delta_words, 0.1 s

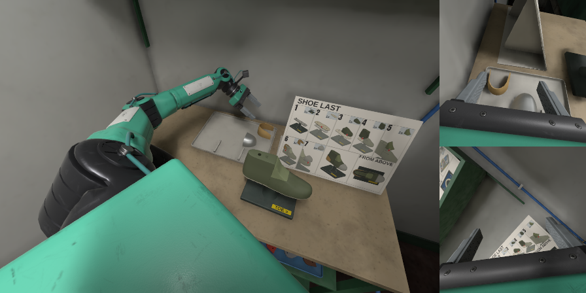R 571 310 118, 40 -7 91, 71 66 -26, 110. L 160 535 677, 76 57 -32, -39 0 -92, 87. Base. Head 47 49. Camera 690, 0 76 65, 100 0 0

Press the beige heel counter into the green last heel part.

R right 0 tipaway 0 L right 7 down 30 away 23 tipnear 1 tipright 3 B500500500
